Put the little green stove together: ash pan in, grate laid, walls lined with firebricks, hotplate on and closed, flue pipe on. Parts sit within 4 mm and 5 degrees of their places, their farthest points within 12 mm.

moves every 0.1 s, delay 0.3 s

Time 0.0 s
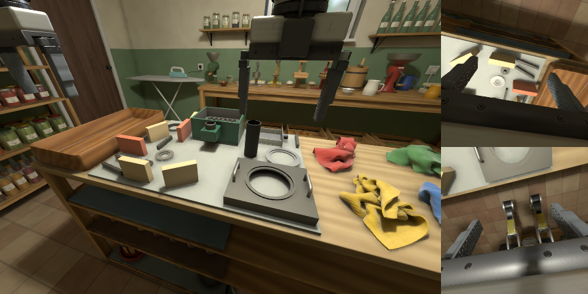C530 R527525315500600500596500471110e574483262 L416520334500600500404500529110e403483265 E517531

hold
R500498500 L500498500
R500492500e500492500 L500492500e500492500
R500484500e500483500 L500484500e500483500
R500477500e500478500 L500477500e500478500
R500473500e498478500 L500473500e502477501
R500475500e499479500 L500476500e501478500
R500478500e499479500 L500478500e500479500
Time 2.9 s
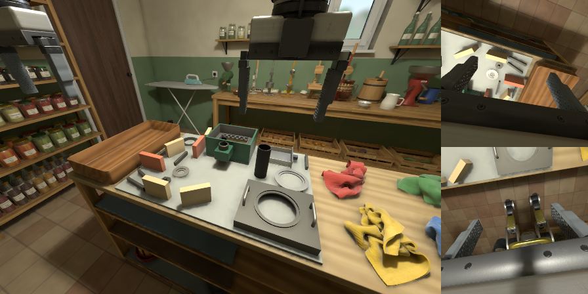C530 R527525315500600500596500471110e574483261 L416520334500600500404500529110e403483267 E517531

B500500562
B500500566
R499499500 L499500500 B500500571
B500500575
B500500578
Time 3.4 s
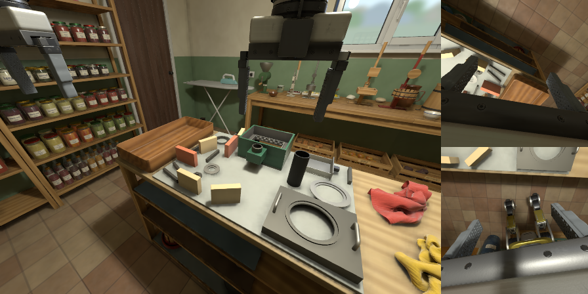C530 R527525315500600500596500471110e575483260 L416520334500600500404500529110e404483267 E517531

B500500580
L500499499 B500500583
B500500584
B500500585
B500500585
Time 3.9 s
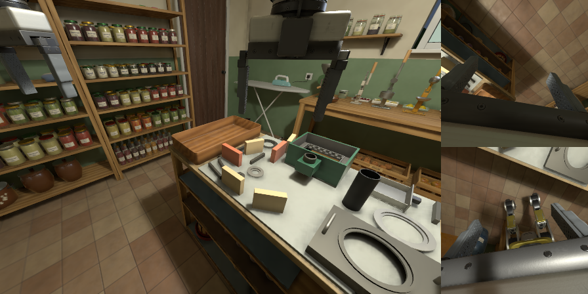C530 R527525315500600500596500471110e575483260 L415520334500600500404500529110e404483268 E517531

B500500585
L500500500 B500500584
B500500583
B500500581
B500500578
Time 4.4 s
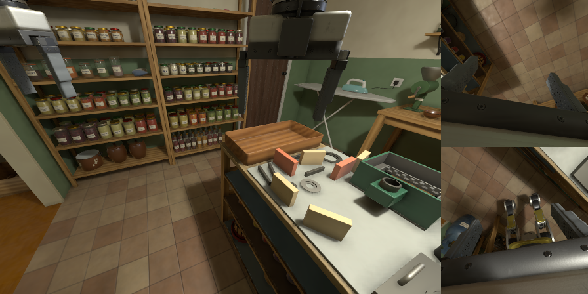C530 R527525315500600500596500471110e575483260 L415520334500600500404500529110e404483268 E517531

B500500574
B500500570
B500500566
B500500562
L501500500 B500500557
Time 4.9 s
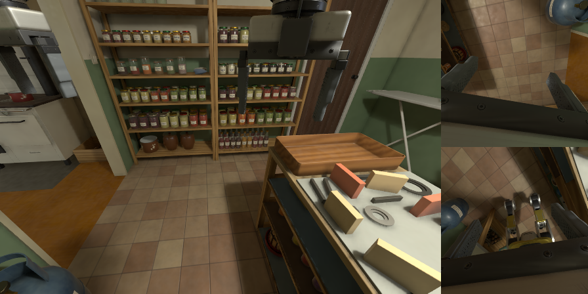C530 R527525315500600500596500471110e575483260 L415520334500600500404500529110e404483268 E517531

B500500551
B500500544
R501500500 B500500538
B500500532
L501500501 B500500525
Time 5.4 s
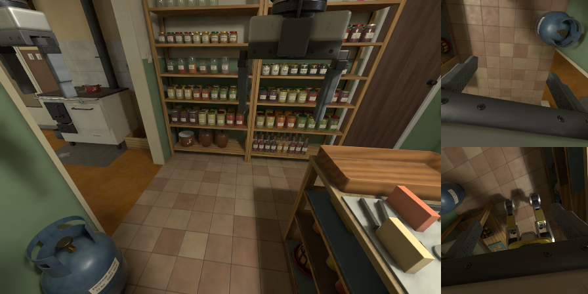C530 R527525315500600500596500471110e574483261 L415520334500600500404500529110e403483267 E517531

B500500518
R501501500 L501500501 B500500511
hold
R501500500 B503500501
B508500500
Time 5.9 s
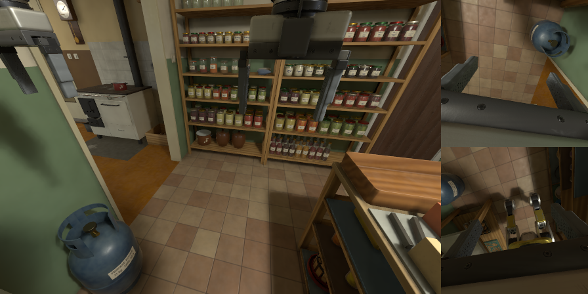C530 R527525315500600500596500471110e574483262 L416520334500600500404500529110e403483266 E517531

B513500500
B519500500
B524500500
B529500500
B534500500
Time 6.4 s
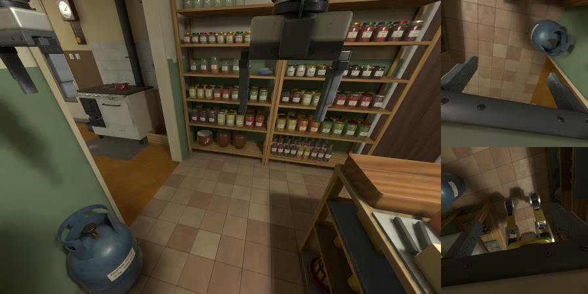C530 R527525315500600500596500471110e574483261 L416520334500600500404500529110e402483264 E517531

B538500500
B543500501
B547500501
B551500500
B555500500
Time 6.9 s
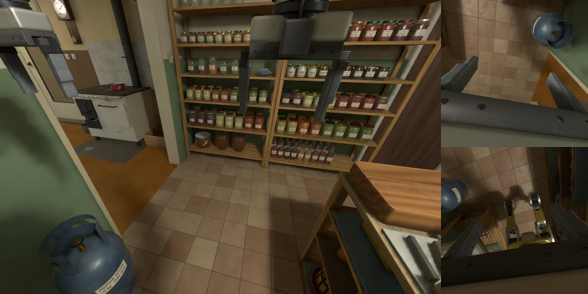C530 R527525315500600500596500471110e574483262 L416520334500600500404500529110e403483265 E517531

B559500500
B562500501
B564500501
B567500500
B569500500
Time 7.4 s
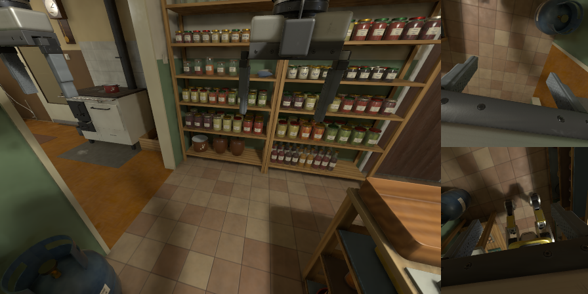C530 R527525315500600500596500471110e573483259 L416520334500600500404500529110e402483262 E517531

B572500501
B573500501
B574500500
B575500500
B576500501
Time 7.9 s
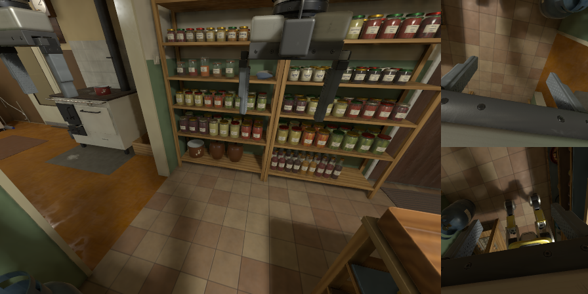C530 R527525315500600500596500471110e573483258 L416520334500600500404500529110e401483262 E517531

B575500501
B575500500
B574500500
B574500501
B572500501
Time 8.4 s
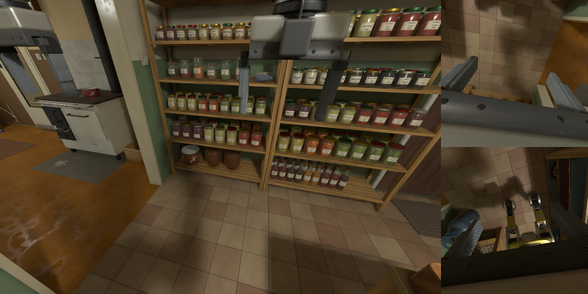C530 R527525315500600500596500471110e574483262 L416520334500600500404500529110e403483265 E517531

B570500500
B568500500
B566500501
B563500501
B559500500
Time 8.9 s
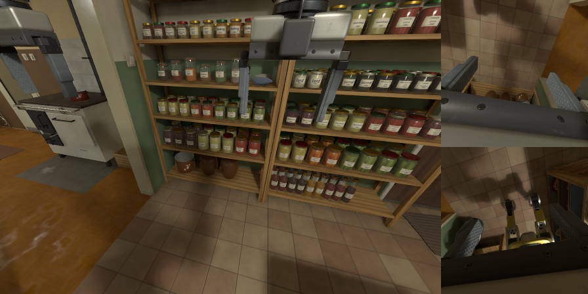C530 R527525315500600500596500471110e573483258 L416520334500600500404500529110e402483262 E517531

B556500500
B552500500
B548500500
B544500500
B540500501
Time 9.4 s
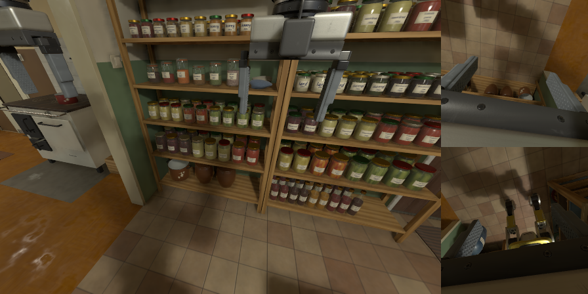C530 R527525315500600500596500471110e573483259 L416520334500600500404500529110e402483263 E517531

B535500501
B530500500
B525500500
B520500500
B515500500
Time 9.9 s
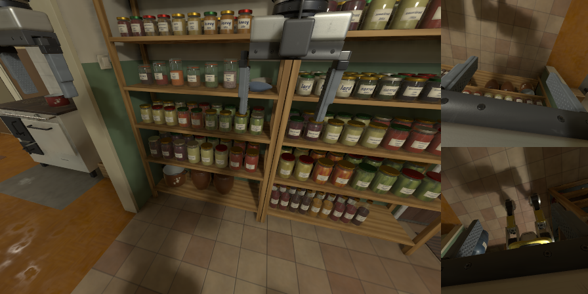C530 R527525315500600500596500471110e573483260 L416520334500600500404500529110e402483264 E517531

B510500500
hold
hold
hold
hold
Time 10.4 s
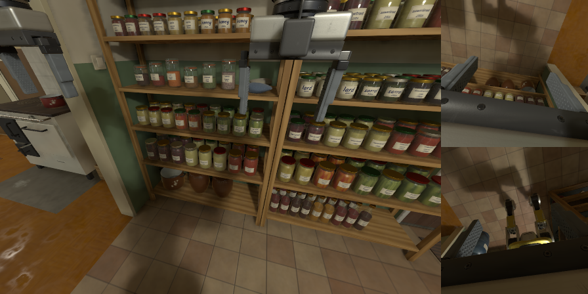C530 R527525315500600500596500471110e574483262 L416520334500600500404500529110e403483265 E517531

hold
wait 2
B501500499
B503500495
B507500488
B512500481
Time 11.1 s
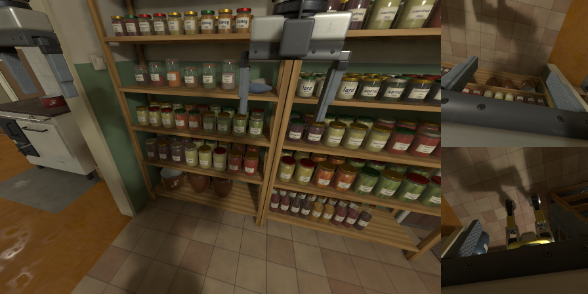C530 R527525315500600500596500471110e574483262 L416520334500600500404500529110e403483265 E517531

B517500474
B521499467
L501500501 B525499461
R502500500 B529499455
L501500501 B533499449
